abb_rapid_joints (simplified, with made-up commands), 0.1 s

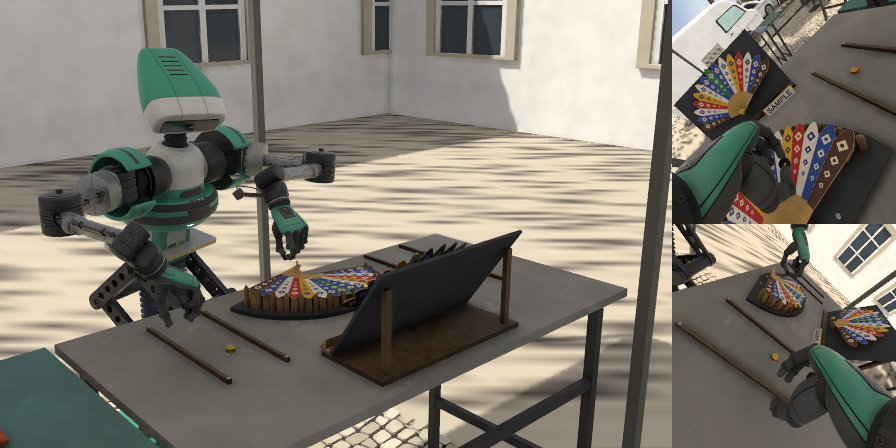R joints 104 72 -92 61 127 -89 -86, 506 -476 120, 0 0 -100, 25 97 0, 33, tips 15 23 124, 23 71 125, 6 71 125, -10 40 66, -21 39 60. L joints 94 27 -82 113 55 -79 62, 478 -51 119, 0 0 -100, -91 41 0, 4, tips 18 -32 107, 18 -60 108, 7 -44 69, -10 -41 61, -21 -40 55. Torso joints 205. Base. Camera 1596 -1557 757, -52 81 -28, 84 54 -1
T_ROB_R: MoveAbsJ [103.6,71.8,-92.4,60.7,127.3,-89.2,-86.2], v10, fine, tool0;
T_ROB_R: g_MoveTo 32.7;
T_ROB_R: Set_thumb [14.9,23.1,124.2];
T_ROB_R: Set_index [23.3,70.9,125.5];
T_ROB_R: Set_middle [6.3,70.6,125.0];
T_ROB_R: Set_ring [-10.1,40.0,66.2];
T_ROB_R: Set_little [-21.5,39.0,59.8];
T_ROB_L: MoveAbsJ [94.4,26.8,-82.2,112.6,54.9,-79.0,62.3], v10, fine, tool0;
T_ROB_L: g_MoveTo 4.4;
T_ROB_L: Set_thumb [17.6,-32.2,106.7];
T_ROB_L: Set_index [18.1,-59.6,107.8];
T_ROB_L: Set_middle [6.7,-43.5,68.9];
T_ROB_L: Set_ring [-9.6,-41.4,60.6];
T_ROB_L: Set_little [-21.4,-40.0,55.3];
Set_torso [204.7];
Set_base [0.0,0.0,0.0];

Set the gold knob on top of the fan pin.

T_ROB_R: MoveAbsJ [103.2,71.2,-92.4,59.3,127.6,-89.5,-87.1], v400, fine, tool0;
T_ROB_R: g_MoveTo 32.6;
T_ROB_R: Set_thumb [14.9,23.3,124.3];
T_ROB_R: Set_index [23.3,70.1,125.1];
T_ROB_R: Set_middle [6.3,70.4,125.0];
T_ROB_R: Set_ring [-10.2,40.8,65.7];
T_ROB_R: Set_little [-21.2,39.1,59.8];
T_ROB_L: MoveAbsJ [94.4,26.0,-82.4,111.8,54.9,-79.1,62.2], v400, fine, tool0;
T_ROB_L: g_MoveTo 1.5;
T_ROB_L: Set_thumb [17.5,-34.0,105.5];
T_ROB_L: Set_index [18.2,-56.7,106.5];
T_ROB_L: Set_middle [6.7,-43.5,68.8];
T_ROB_L: Set_ring [-9.7,-41.5,60.4];
T_ROB_L: Set_little [-21.1,-40.0,55.3];
Set_base [-23.4,30.4,4.2];
